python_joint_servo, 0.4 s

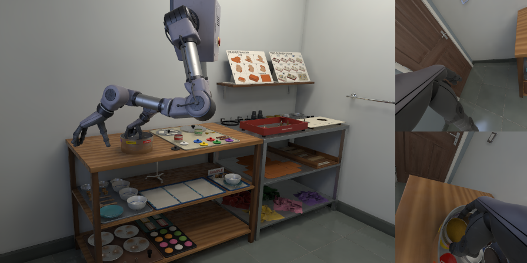R joints -12 2 92 11 -44 -5, 403 -256 73, 0 10 -99, 100 5 1, 35, tips 15 12 124, 23 78 126, 5 45 63, -12 42 56, -28 40 51. L joints -26 25 126 13 -62 16, 353 346 231, 0 0 -100, -100 0 0, 96, tips 15 12 123, 26 -105 124, 5 -106 125, -16 -106 122, -40 -102 103. Torso joints 695. Base. Camera -212 1495 593, 13 -96 -24, -99 -14 3
right.servo_j([-0.202, 0.032, 1.608, 0.195, -0.760, -0.095])
right.gripper.move(0.035)
right.move_thumb(0.015, 0.012, 0.124)
right.move_index(0.023, 0.078, 0.126)
right.move_middle(0.005, 0.045, 0.063)
right.move_ring(-0.012, 0.042, 0.056)
right.move_little(-0.028, 0.040, 0.051)
left.servo_j([-0.447, 0.429, 2.201, 0.218, -1.081, 0.282])
left.gripper.move(0.096)
left.move_thumb(0.015, 0.012, 0.123)
left.move_index(0.026, -0.105, 0.124)
left.move_middle(0.005, -0.106, 0.125)
left.move_ring(-0.016, -0.106, 0.122)
left.move_little(-0.040, -0.102, 0.103)
torso.move(0.695)
base.move(0.000, 0.000, 0.000)

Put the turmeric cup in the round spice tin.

right.servo_j([-0.173, 0.030, 1.495, 0.212, -0.677, -0.122])
right.gripper.move(0.036)
right.move_thumb(0.015, 0.010, 0.124)
right.move_index(0.023, 0.079, 0.126)
right.move_little(-0.027, 0.039, 0.052)
